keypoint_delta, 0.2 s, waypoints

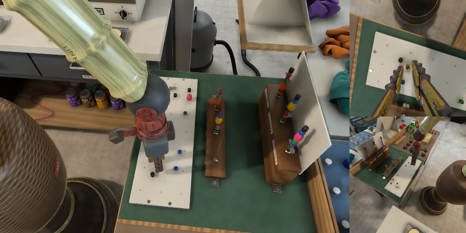R -51 625 286, 0 100 0, -24 0 97, 22. Camera 665, 0 82 57, 100 1 0

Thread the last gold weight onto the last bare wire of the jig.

R500513500501499499501499499
